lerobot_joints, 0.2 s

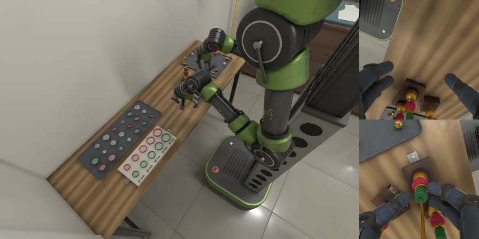R joints -25 -8 123 -26 -83 -140, 429 -109 931, 0 1 -100, -95 32 0, 22, tips 0 -20 146, 12 19 147, -12 20 147. L joints -12 -25 135 -11 -69 -140, 376 144 936, 10 -25 -96, 93 37 0, 71, tips 0 45 145, 12 -43 146, -12 -43 147. Torso joints 683. Base. Camera 29 603 1629, 38 -42 -82, -82 -57 -8
{"right_j1.pos": -25.3, "right_j2.pos": -8.5, "right_j3.pos": 122.6, "right_j4.pos": -26.4, "right_j5.pos": -83.5, "right_j6.pos": -140.1, "right_grip.pos": 17, "right_thumb_x.pos": 0.0, "right_thumb_y.pos": -19.7, "right_thumb_z.pos": 145.7, "right_index_x.pos": 11.5, "right_index_y.pos": 19.1, "right_index_z.pos": 146.9, "right_middle_x.pos": -11.5, "right_middle_y.pos": 19.7, "right_middle_z.pos": 146.8, "left_j1.pos": -12.5, "left_j2.pos": -24.9, "left_j3.pos": 134.9, "left_j4.pos": -11.5, "left_j5.pos": -68.8, "left_j6.pos": -140.1, "left_grip.pos": 56, "left_thumb_x.pos": 0.0, "left_thumb_y.pos": 45.0, "left_thumb_z.pos": 145.3, "left_index_x.pos": 11.5, "left_index_y.pos": -43.5, "left_index_z.pos": 146.4, "left_middle_x.pos": -11.5, "left_middle_y.pos": -43.3, "left_middle_z.pos": 146.9, "t1.pos": 683.3, "forward.pos": 0.0, "left.pos": 0.0, "turn_left.pos": 0.0}

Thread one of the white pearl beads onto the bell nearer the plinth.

{"right_j1.pos": -25.3, "right_j2.pos": -8.0, "right_j3.pos": 124.0, "right_j4.pos": -26.4, "right_j5.pos": -85.2, "right_j6.pos": -140.9, "right_grip.pos": 18, "right_thumb_x.pos": 0.0, "right_thumb_y.pos": -20.0, "right_thumb_z.pos": 145.7, "right_index_x.pos": 11.5, "right_index_y.pos": 18.9, "right_index_z.pos": 146.9, "right_middle_x.pos": -11.5, "right_middle_y.pos": 20.1, "right_middle_z.pos": 146.8, "left_j1.pos": -12.5, "left_j2.pos": -24.9, "left_j3.pos": 134.9, "left_j4.pos": -11.5, "left_j5.pos": -68.8, "left_j6.pos": -140.1, "left_grip.pos": 57, "left_thumb_x.pos": 0.0, "left_thumb_y.pos": 44.6, "left_thumb_z.pos": 145.2, "left_index_x.pos": 11.5, "left_index_y.pos": -43.2, "left_index_z.pos": 146.4, "left_middle_x.pos": -11.5, "left_middle_y.pos": -43.2, "left_middle_z.pos": 146.8, "t1.pos": 683.3, "forward.pos": 0.0, "left.pos": 0.0, "turn_left.pos": 0.0}
